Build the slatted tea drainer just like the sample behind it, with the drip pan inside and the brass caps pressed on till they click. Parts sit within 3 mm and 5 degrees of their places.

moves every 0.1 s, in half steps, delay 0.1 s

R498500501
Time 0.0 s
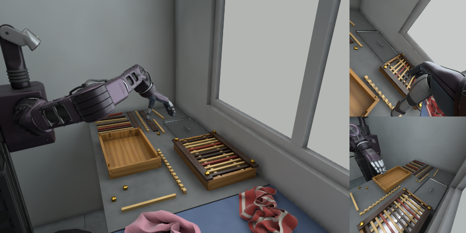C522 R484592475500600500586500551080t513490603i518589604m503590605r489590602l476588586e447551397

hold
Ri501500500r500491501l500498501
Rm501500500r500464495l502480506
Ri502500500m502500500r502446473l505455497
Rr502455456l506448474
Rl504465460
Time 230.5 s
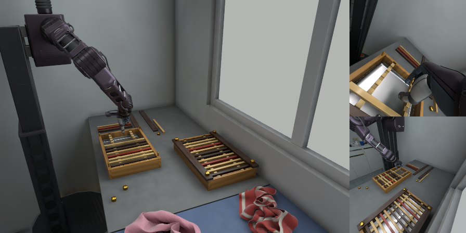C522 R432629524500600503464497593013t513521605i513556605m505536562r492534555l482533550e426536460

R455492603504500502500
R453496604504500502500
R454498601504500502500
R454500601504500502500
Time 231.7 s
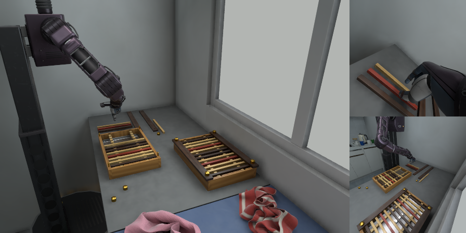C522 R410637575496599510463490592010t513523605i513556605m505536563r492534555l482533550e431564491

R496532508
R498516501
hold
hold
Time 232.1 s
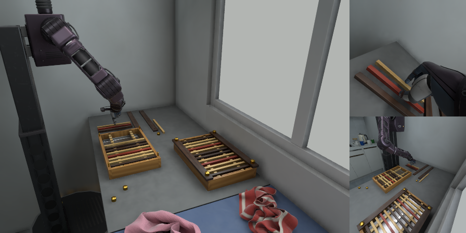C522 R409643577496599510463489592010t513523605i513556605m505536563r492534555l482533550e430568496

R498510501
R500520503
R498526504
R498526504
R498524504
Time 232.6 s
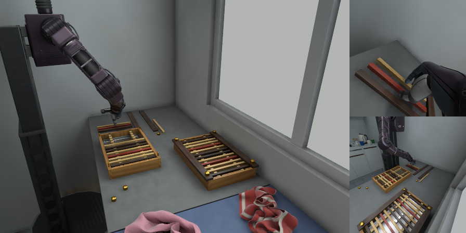C522 R409646577497599510463489592010t513523605i513556605m505536563r492534555l482533550e429569497

R498522504
hold
R498506501
hold
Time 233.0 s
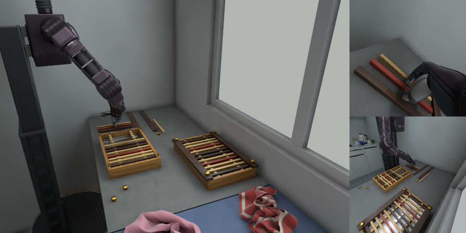C522 R409650578496599510463489592010t513523605i513556605m505536563r492534555l482533550e429570500

hold
hold
Rt500505500i500495500
hold
Rt500505500i500494500
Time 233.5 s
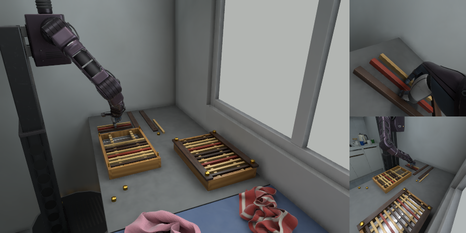C522 R409650578497599510463489592008t513525605i513554606m505536562r492534555l482533550e429570500

Rt500505500i501494500
Rt500505500i501494500
Rt500503500i501497500
Rt500504498i500495498
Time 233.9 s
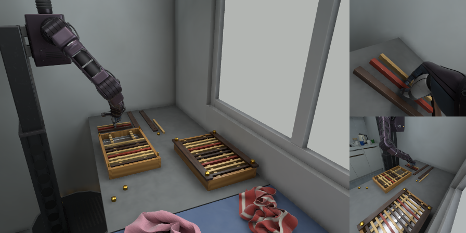C522 R409650578497599510463489592001t513529605i513549606m505536562r492534555l482533550e429570500

Rt500509497i501490496m500500498r500500498l501500498
Rt501512495i502487494m500500497
Ri502488496r500500497
Rt502513496m500500497l501500498
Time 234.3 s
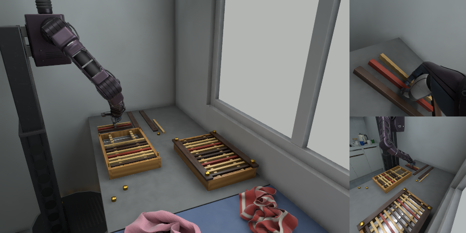C522 R409650578497599510463489592000t513529604i513548605m505536560r492534554l482533548e429570500

Rm500500497r500500498
Rr500500498l500500498
hold
Ri502488495m500500497r500500498l500500498
Rr500500498l501499500
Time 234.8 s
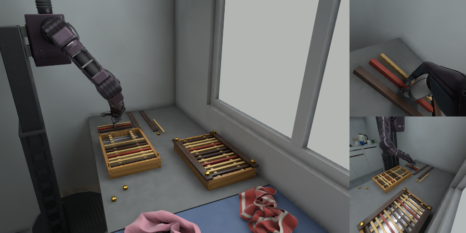C522 R409650578497599510463489592000t513530604i513548606m505536557r492533551l482533546e429570500

hold
hold
hold
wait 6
R498480501
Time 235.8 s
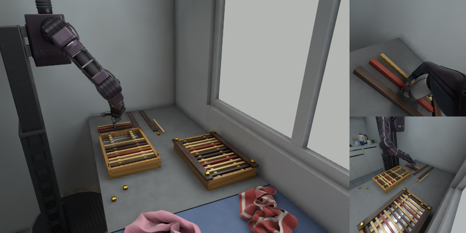C522 R409650578497599510463489592000t513529605i513548605m505537555r492533550l483532546e429570500

R500458500
R503430490
R507412478
R518412456498500501500
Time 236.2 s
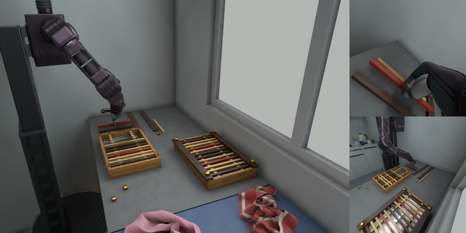C522 R410643577497599510463490592000t513529605i513548605m505537555r492533550l483532546e429568496

R529424433
R538444412497500500500
R543462401496500498500
R544482396
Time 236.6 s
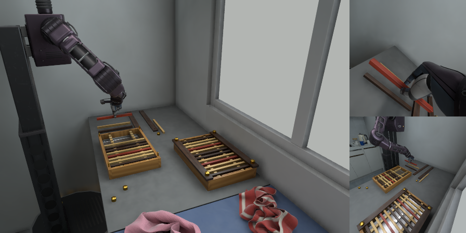C522 R415628565497600509463490593000t513529605i513548605m505537555r492533550l483532546e433556482

R545492394497498500500
R547500396496500498500
R546502399496500498500
R541508402496500498500
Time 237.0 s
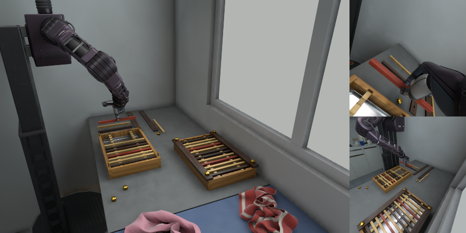C522 R424625544498600507463493593000t513529605i513548605m505537555r492533550l483532546e432541469

R539512409
R536522419497498500500
R532530431497498500500
R521536453
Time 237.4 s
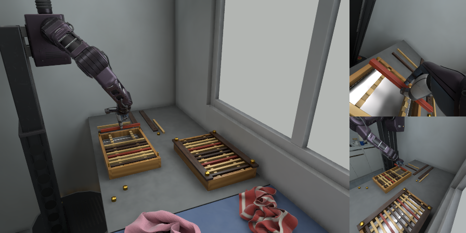C522 R432628525499600505463495593000t513529605i513548605m505537555r492533550l483532546e427536461

R512536475
R504524492499500498500
hold
hold
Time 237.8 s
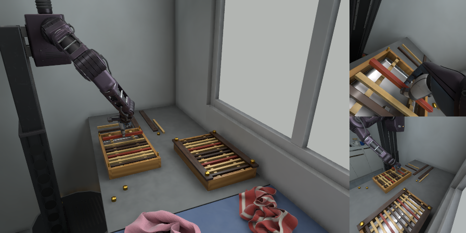C522 R435634518499600504462496593000t513529605i513548605m505537555r492533550l483532546e426539461

hold
hold
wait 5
R500502503502500496500
R501508502505500489500
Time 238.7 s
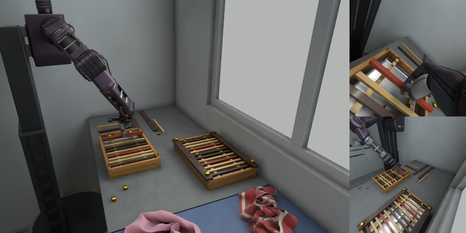C522 R435634518499600504463496593000t513529605i513548605m505537555r492533550l483532546e426539461

R500514500
R500516500
R498512501500500500500
R496508501498500501500
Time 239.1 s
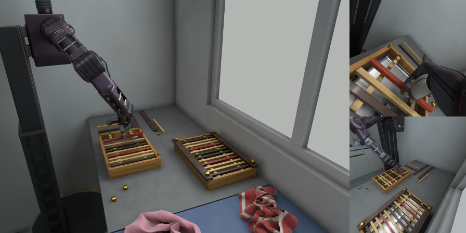C522 R436637518504600506462496593000t513529605i513548605m505537555r492533550l483532546e425541461

R496506501498500504500
R498508501497500507500
R498508504497500507500
R499510506496500505500
